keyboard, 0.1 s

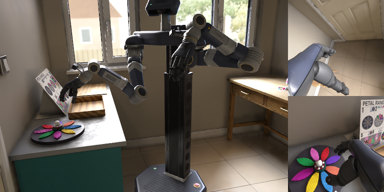R -432 373 1235, -24 88 -40, -85 0 52, 70, tips 15 4 124, 24 89 125, 7 89 125, -10 40 66, -22 39 60. L 143 203 983, 0 100 0, 61 0 79, 96, tips 15 12 123, 21 -106 124, 4 -106 125, -13 -107 122, -28 -104 102. Base. Camera 547, -1 28 96, 100 4 0

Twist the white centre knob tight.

R> d3 r2 w2 k1 q1 j1
